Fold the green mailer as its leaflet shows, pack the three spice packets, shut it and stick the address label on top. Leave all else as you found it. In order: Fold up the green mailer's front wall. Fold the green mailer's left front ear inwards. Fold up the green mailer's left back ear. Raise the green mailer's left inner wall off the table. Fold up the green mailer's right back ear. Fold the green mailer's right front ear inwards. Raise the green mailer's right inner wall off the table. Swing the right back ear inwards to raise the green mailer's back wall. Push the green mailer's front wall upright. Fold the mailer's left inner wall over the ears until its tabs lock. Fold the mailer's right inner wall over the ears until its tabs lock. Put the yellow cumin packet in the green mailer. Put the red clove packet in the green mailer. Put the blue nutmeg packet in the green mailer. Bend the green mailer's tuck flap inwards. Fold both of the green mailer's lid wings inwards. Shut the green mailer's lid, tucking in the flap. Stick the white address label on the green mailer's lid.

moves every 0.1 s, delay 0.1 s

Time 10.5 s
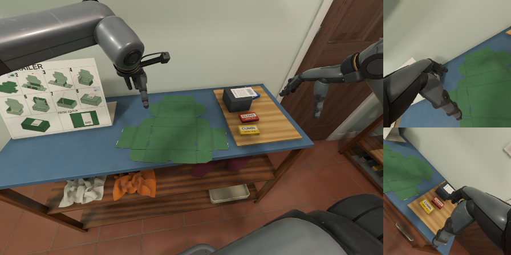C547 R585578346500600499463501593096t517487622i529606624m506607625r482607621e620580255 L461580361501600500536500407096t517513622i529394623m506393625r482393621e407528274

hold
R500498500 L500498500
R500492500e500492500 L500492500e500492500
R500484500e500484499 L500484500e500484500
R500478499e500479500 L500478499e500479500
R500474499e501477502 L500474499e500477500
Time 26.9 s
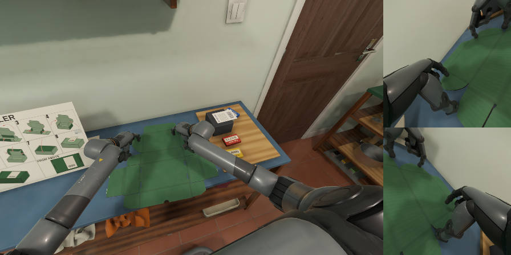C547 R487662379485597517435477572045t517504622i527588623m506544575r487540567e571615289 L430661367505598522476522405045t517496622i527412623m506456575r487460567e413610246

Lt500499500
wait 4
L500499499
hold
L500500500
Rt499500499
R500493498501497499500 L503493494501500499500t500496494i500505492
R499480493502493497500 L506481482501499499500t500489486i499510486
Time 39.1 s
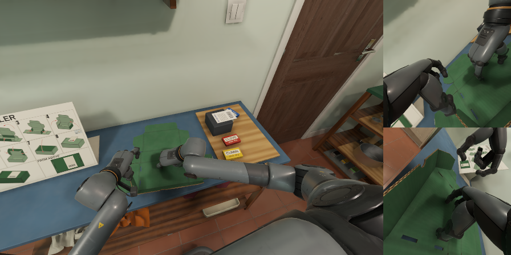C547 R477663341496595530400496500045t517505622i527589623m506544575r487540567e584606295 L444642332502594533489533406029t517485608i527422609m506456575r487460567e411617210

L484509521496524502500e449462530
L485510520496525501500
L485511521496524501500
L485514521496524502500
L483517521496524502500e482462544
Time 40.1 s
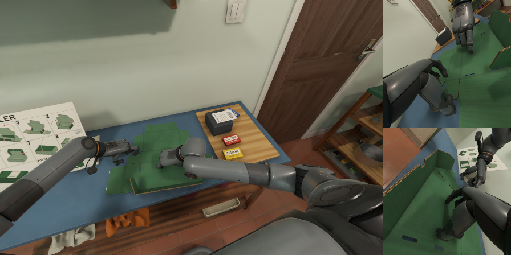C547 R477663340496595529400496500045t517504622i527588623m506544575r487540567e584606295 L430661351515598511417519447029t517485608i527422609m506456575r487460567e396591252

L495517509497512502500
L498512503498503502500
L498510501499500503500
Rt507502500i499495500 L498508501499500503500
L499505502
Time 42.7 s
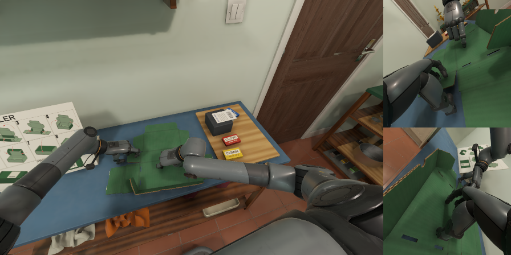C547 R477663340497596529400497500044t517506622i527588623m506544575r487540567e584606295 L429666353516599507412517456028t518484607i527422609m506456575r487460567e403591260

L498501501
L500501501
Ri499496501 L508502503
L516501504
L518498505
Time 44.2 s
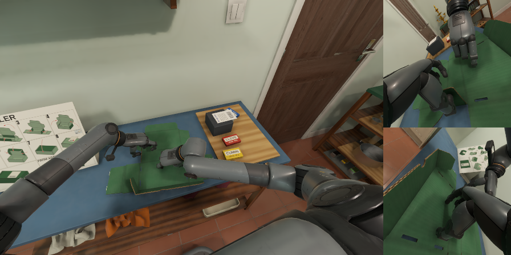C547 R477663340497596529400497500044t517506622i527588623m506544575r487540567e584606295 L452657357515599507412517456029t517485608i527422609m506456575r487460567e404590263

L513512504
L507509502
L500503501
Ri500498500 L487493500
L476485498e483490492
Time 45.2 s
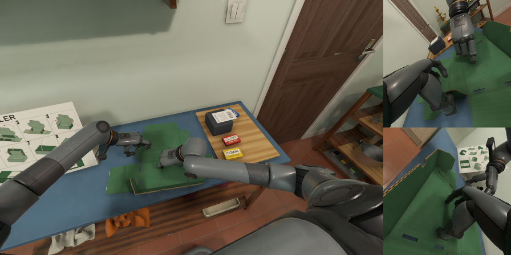C547 R478663341497596529400496500043t517506622i527588623m506544575r487540567e584606295 L443654355515599508412517456029t517485608i527422609m506456575r487460567e400588260

L500501502
L495500501
L477493498
L457487494
Rt507506500 L447494489500500499500
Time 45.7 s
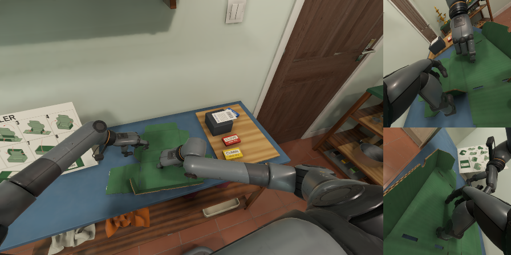C547 R477663340497596529400496500043t517506622i527588623m506544575r487540567e584606295 L436651354515599508412517456029t517485608i527422609m506456575r487460567e396586257

L448506483
Rt507507500 L462519471e485502474
L478527459e483504464
L485531453e484506459
L487529455
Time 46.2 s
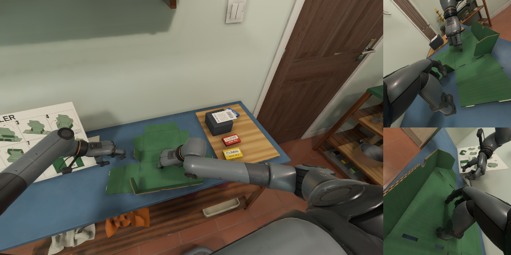C547 R478663340497596529400496500043t517506622i527588623m506544575r487540567e584606295 L416658339516598508412518456029t517485608i527422609m506456575r487460567e388588241

L492522473499500501500
L498513493
L501509502498500502500
L500509502
L499506502499500501500
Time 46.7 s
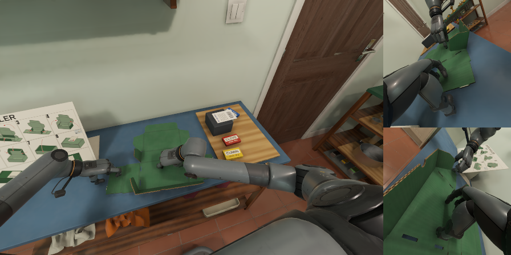C547 R477663340497596529400496500043t517507622i527588623m506544575r487540567e584606295 L414666329513599507412515455029t517485608i527422609m506456575r487460567e387589236

Rt507507500
hold
hold
Rt507508501 L505504503
L511503504
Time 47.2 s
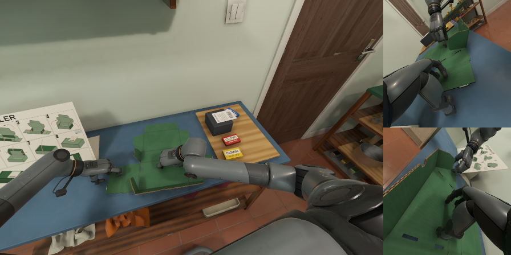C547 R477663341497595530400496500043t517507622i527589623m506544575r487540567e584606296 L413666329512599507412514455029t517485608i527422609m506456575r487460567e387589237

L512503505
L508502504
L504498503501500497500t501500500
L502493502503500494500
L502486501505500490500t501500500
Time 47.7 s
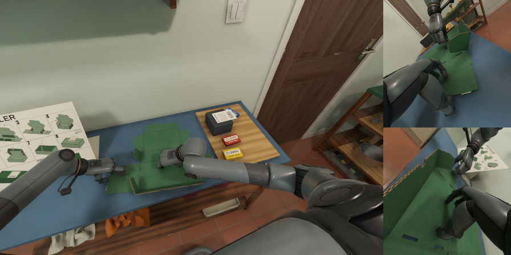C547 R477663340497596529400497500043t517506622i527588623m506544575r487540567e584606295 L418665330514599508412516455030t517486608i527422609m506456575r487460567e387590236

L503480501506500487500
L507474503505500489500t501499500
Rt506508500i500499500 L511470504503500493500t502498499e494492494
L516470505500500498500
L519472506498500502500t502497499
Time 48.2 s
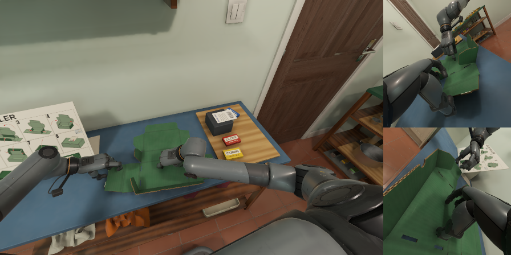C547 R478663341497596529400497500043t517506622i527588623m506544575r487540567e584606295 L421652330529594516416533458030t517486608i527422609m506456575r487460567e385587232

L523476506497500504500
L520480506497500505500
L498493502498500504500
L474507498
L467524496
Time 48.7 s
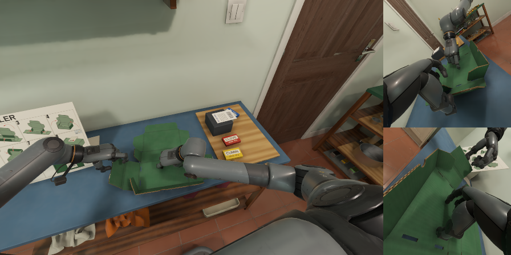C547 R477663340497596529400497500043t517507622i527589623m506544575r487540567e584606295 L425643331522597512413525457028t518484608i527422609m506456575r487460567e382583232

L474537497500500498500t499501500
L487545499502500494500e513521506
L497544501504500492500
L501529501
Ri500498501
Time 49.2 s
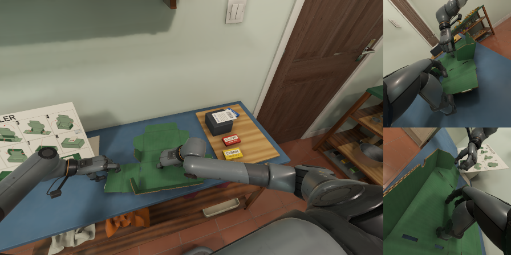C547 R477663340497596529400497500043t517506622i527588622m506544575r487540567e584606295 L417663329530594515416534458029t518485608i527422609m506456575r487460567e389593234

L499501502500500500500
L499501501
Ri500499501
hold
L501504502500500499500
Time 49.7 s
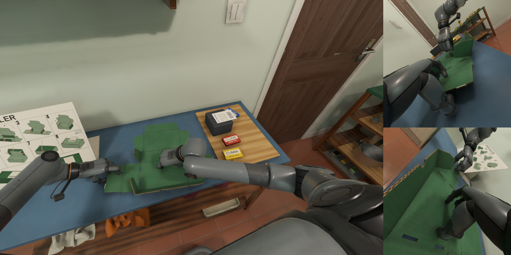C547 R477663340496596529400496500043t517506622i527588623m506544575r487540567e584606295 L417663329531594516416534458029t518485608i527422609m506456575r487460567e389593234

L503505503501500498500
Ri500499500 L508504504
L512501504
L513495503499500501500
L510489503498500502500
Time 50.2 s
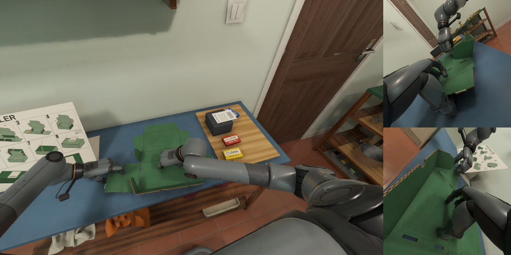C547 R477663340497596529400496500043t517506622i527588623m506544575r487540567e584606295 L422663330532593516416536458029t517485608i527422609m506456575r487460567e390594234

L510481504497500505500
L513477505496500508500
Rt506508500 L517475506495500510500e487475506
Ri500499500 L522476506494500510500e490477510
Ri500500499 L525478507496500508500
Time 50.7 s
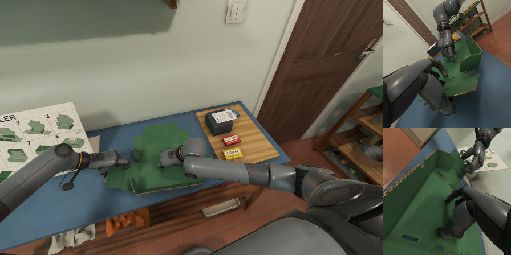C547 R478663341497596529400496500043t517506622i527588623m506544575r487540567e584606295 L430651332517598509412519456029t517485608i527422609m506456575r487460567e384584236

Rt506509501i500499500 L527481507497500505500
Ri500499500 L529485507
L531489507
L530494507500500500500
Ri500499501 L529497507
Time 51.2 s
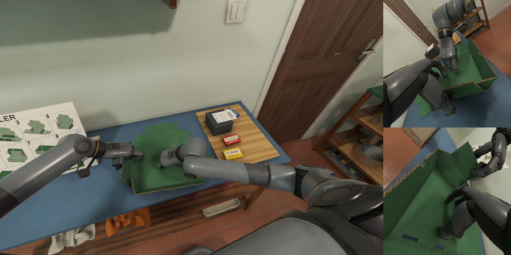C547 R478663341498596529400497500043t517507622i527588622m506544575r487540567e584606295 L447642334512599506411514456030t517485608i527422609m506456575r487459567e385582242

Rt506508500 L525501506t500499500
L518502505
L497497501501500498500
Rt506507500 L475489498502500496500r500501499e490491486
L464480496e486484483
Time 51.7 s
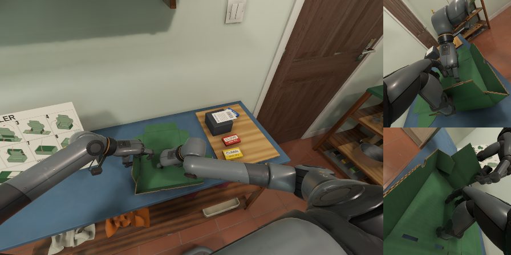C547 R477663340497596529400497500043t517507622i527588623m506544575r487540567e584606295 L448640334514599508412516456030t517485608i527422609m506456575r487459567e385582242

L467474497500499498500
L493474501
L517479505
L518489506
L507497504
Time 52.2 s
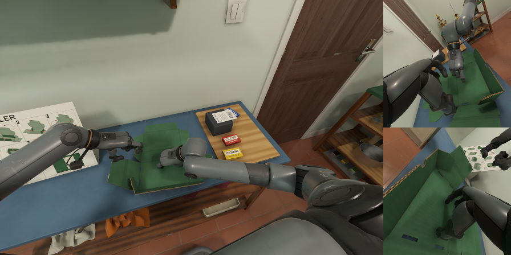C547 R477663340496596529400496500043t517507622i527588623m506544575r487540567e584606295 L446628334516598508412518456029t517484608i527422609m506456575r487460566e382576241

L500501502
Ri500499500
hold
Lt500502503i500497505m500500504
Rt506508500 Lt500509511i501488513m500495522
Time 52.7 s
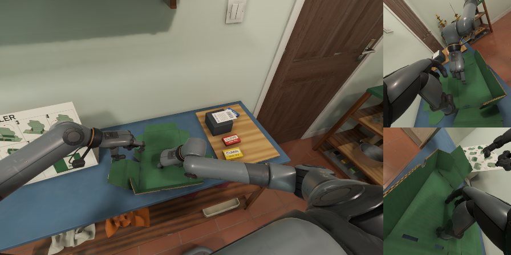C547 R477663340497596529400497500043t517507622i527588623m506544575r487540567e584606295 L446628334516598508412518456029t517485608i527422610m506456576r487460566e382576241

Lt500519515i502478515m500471543
Lt500525510i502477508m500448543
Rt506508501 Lm500448526
Li501494499m500463507
Lt500504499m500482500
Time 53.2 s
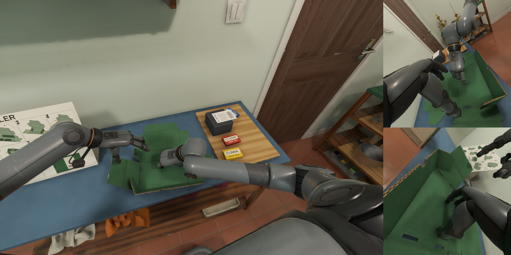C547 R478663340497596529400497500043t517507622i527589623m506544575r487540567e584606295 L446628334516598508412518455096t517511622i529394623m506401625r487460566e382576241

hold
hold
R502492499t503504498i500497496 Lt500498501i500503501m500503500
R503472498498503501500t501505491i500491489 Lt500492502i499508502m500509500
R506461493499510505500t498505488i500492491 Lt500488502i499511501m500511500
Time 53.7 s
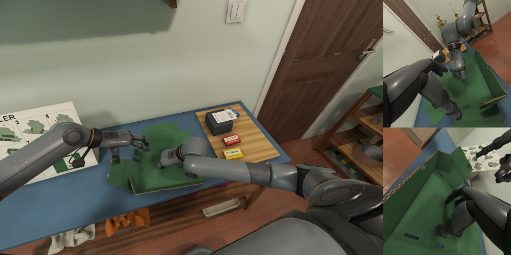C547 R479658339498596528400497502035t520512620i527583618m506544575r487540567e586604295 L446628334516598508412518455096t517511622i529397624m506397625r487460566e383576239

R513467483499517507500t497509498i499490500m500500498r500500498 Lt500487501i499512500m500511500
R518482476499523509500t498496499i500500498m500501500r500500499 Li499510500m500512500
R520497473500526510500t499499495i500499495r500500501 Li499511500m500512500
R520505473500527510500t500497493i500502493m500500501r500500501 Li499512500m500512500
R520505473500527509500t500501494i500500496 L502503500501501501500t500497498i499510500m500505500
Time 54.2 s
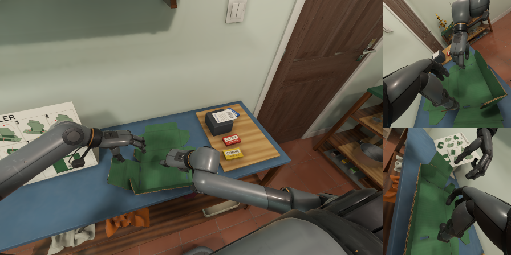C547 R487650328493596528411481542030t517514610i527578610m506544575r487540567e593613268 L446628334516598508412518455064t517497624i527416625m506416625r487460566e382576240

R520505472499527509500t500506500i499493498m500499499r500500499 L518515499503504507500t500492500i500504500m500505500
R520505471499527510500t500501499i500499500m500499500r500501500 L535528498505507512500t500489500i500502500
R520506471500527510500m500500501r500500501 L541536498506508514500t500497500i500503499m500503499
R521506472500527510500m500500501r500500501 L536541499506507512500t501487499i499509499m500509498r500500498
R520506472500526510500i500502500m500501500 L522548499504504507500t500498500i500501500m500501500r500500501
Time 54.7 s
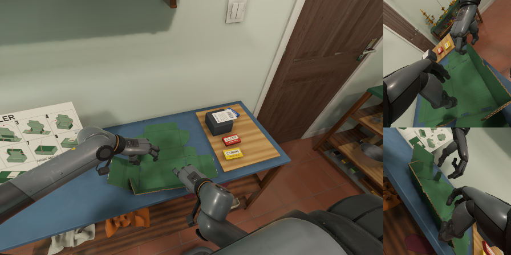C547 R498652313490595530447469579028t517516608i527576609m506543575r487540567e584613223 L461643334499599515406504466047t517487624i526424624m506423624r487460566e388583247

R517506473499525509500e469472434 L509550498502502503500t500494499i500501500m500502500r500500501
R509504483499515505500e483481465 L501532498t499502500i500495500m500496501
R503502494500505502500e494493489 L500512500501500501500i500497500
R501501500500501500500e499499499
hold
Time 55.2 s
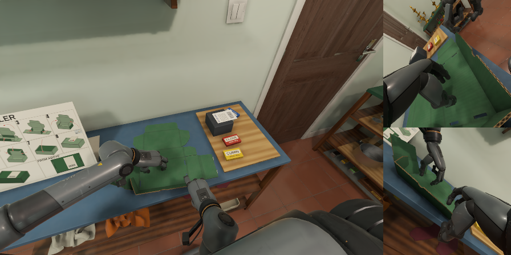C547 R503653306489594532470466589029t517515608i527577609m506544575r487540567e576605205 L463657333496598517405502468046t517485624i526422624m506422625r487460567e393589248

R500500500
hold
hold
R500500501 L500499500
R500501501 L500498499
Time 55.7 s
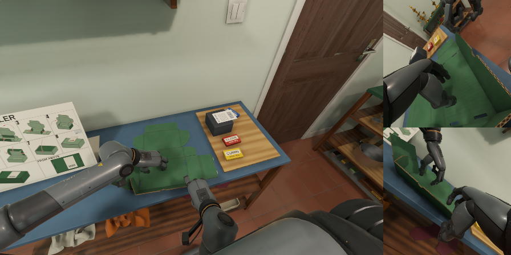C547 R503653306489594532470466589029t517515608i527578609m506544575r487540567e576605205 L463657333496598517405502468047t517485624i526422624m506422625r487460567e393589248

L500499499
R500500500
hold
hold
R500511508e507509514 L501509500
R499522515e508516524 L501517499
